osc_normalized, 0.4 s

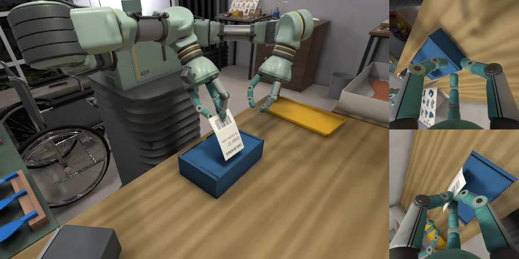R 479 -74 187, 56 2 -83, -83 -2 -56, 0, tips 0 -9 145, 6 1 145, -4 0 146. L 487 114 139, -8 -42 -90, 18 89 -43, 28, tips 0 22 147, 19 -11 146, -19 -11 147. Base. Camera 806 -463 485, -61 56 -56, 70 71 -5

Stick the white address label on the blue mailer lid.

[-0.059, -0.005, -0.192, 0.000, 0.003, 0.064, 0.36, 0.000, 0.000, 0.000, 0.000, 0.000, 0.000, 0.000, 0.000, 0.000, 0.000, 0.000, 0.000, 0.000, 0.000, 0.000, 0.61, 0.000, 0.000, 0.000, 0.000, 0.000, 0.000, 0.000, 0.000, 0.000, 0.000, 0.000, 0.000]
